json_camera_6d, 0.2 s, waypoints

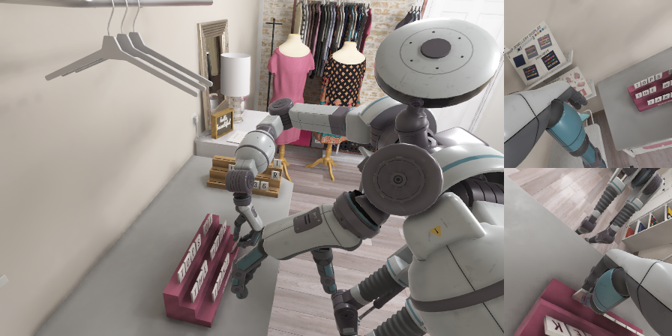R -49 276 1128, -49 79 38, 84 54 -2, 1, tips 21 46 153, 30 67 154, 5 69 154. L 57 188 476, -4 86 51, 100 5 0, 119, tips 21 14 152, 30 -130 154, 6 -130 154. Base. Camera 894, 5 -86 -50
{"right": {"position": [-0.049, 0.276, 1.128], "rotation": [0.217, -0.309, 0.926, 0.844, 0.537, -0.019], "gripper": 0.001, "thumb": [0.021, 0.046, 0.153], "index": [0.030, 0.067, 0.154], "middle": [0.005, 0.069, 0.154]}, "left": {"position": [0.057, 0.188, 0.476], "rotation": [0.023, -0.505, 0.863, 0.999, 0.045, -0.001], "gripper": 0.119, "thumb": [0.021, 0.014, 0.152], "index": [0.030, -0.130, 0.154], "middle": [0.006, -0.130, 0.154]}, "base": [0.000, 0.000, 0.000]}

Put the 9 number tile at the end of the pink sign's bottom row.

{"right": {"position": [-0.048, 0.280, 1.130], "rotation": [0.217, -0.309, 0.926, 0.844, 0.536, -0.019], "gripper": 0.000, "thumb": [0.022, 0.059, 0.149], "index": [0.029, 0.058, 0.151], "middle": [0.006, 0.065, 0.153]}, "left": {"position": [0.057, 0.188, 0.476], "rotation": [0.023, -0.505, 0.863, 0.999, 0.045, -0.001], "gripper": 0.119, "thumb": [0.021, 0.013, 0.152], "index": [0.030, -0.130, 0.154], "middle": [0.006, -0.130, 0.154]}, "base": [0.000, 0.000, 0.000]}
